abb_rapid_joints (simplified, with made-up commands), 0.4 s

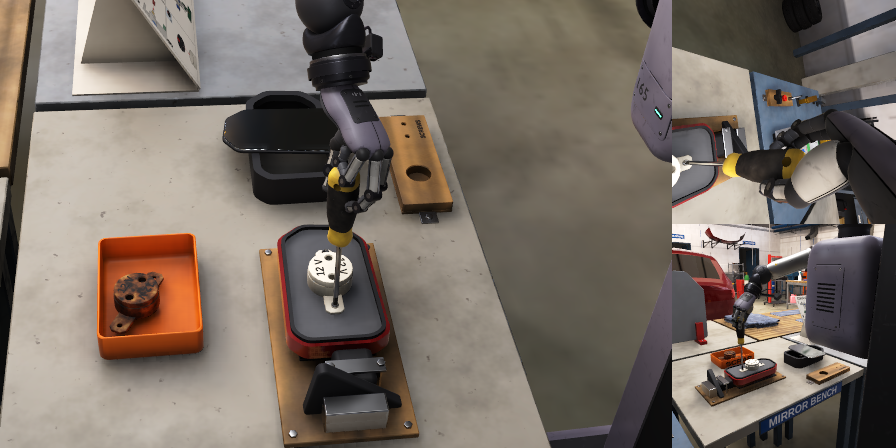R joints 115 37 58 103 143 43 93, 455 17 227, 26 15 -95, -47 88 1, 25, tips 7 17 104, 20 54 105, 5 56 104, -8 36 47. Torso joints 810. Base. Camera 665 871 969, -17 -73 -67, -98 18 6
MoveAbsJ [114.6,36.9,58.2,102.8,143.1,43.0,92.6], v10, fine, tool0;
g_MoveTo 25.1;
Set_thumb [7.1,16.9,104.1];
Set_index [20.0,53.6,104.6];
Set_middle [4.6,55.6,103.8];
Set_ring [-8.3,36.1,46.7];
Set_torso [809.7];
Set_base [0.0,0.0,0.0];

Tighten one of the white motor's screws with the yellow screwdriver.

MoveAbsJ [111.4,35.9,61.4,98.5,144.8,50.4,85.0], v50, fine, tool0;
g_MoveTo 10.2;
Set_thumb [19.2,46.9,95.2];
Set_index [18.0,42.1,100.9];
Set_middle [4.3,41.1,97.3];
Set_ring [-8.3,36.0,46.7];
